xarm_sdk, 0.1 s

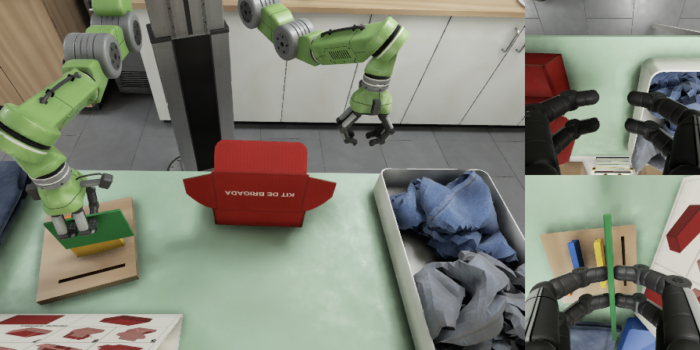R 599 -362 982, 3 -2 -100, 99 -11 3, 1, tips 18 -10 130, 18 8 130, -18 8 130, -18 -9 130. L 575 310 989, 22 -8 -97, 35 94 0, 30, tips 18 23 131, 18 -23 130, -18 -23 130, -18 23 131. Base. Camera 1046 -144 1590, -58 23 -78, 33 94 3
right.set_servo_cartesian([598.5, -361.9, 981.5, 178.0, 0.7, 83.5])
right.set_gripper_position(9)
right.move_thumb(17.9, -9.8, 129.7)
right.move_index(18.4, 7.6, 130.0)
right.move_middle(-18.4, 8.4, 129.9)
right.move_ring(-18.4, -9.1, 130.2)
left.set_servo_cartesian([575.1, 309.9, 989.0, 179.9, 13.7, 159.4])
left.set_gripper_position(200)
left.move_thumb(18.3, 23.2, 130.7)
left.move_index(18.4, -22.5, 130.4)
left.move_middle(-18.4, -22.7, 130.3)
left.move_ring(-18.4, 22.9, 130.6)
base.move(0.0, 0.0, 0.0)

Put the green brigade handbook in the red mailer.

right.set_servo_cartesian([560.0, -307.2, 982.2, 177.2, 0.2, 79.3])
right.set_gripper_position(0)
right.move_thumb(18.0, -5.0, 127.3)
right.move_index(18.4, -0.7, 125.4)
right.move_middle(-18.4, 0.9, 125.5)
right.move_ring(-18.4, 0.0, 125.2)
left.set_servo_cartesian([574.9, 310.3, 989.1, 179.9, 13.7, 159.4])
left.set_gripper_position(201)
left.move_thumb(18.3, 22.7, 130.7)
left.move_index(18.4, -22.7, 130.2)
left.move_middle(-18.4, -22.6, 130.3)
left.move_ring(-18.4, 22.1, 130.5)
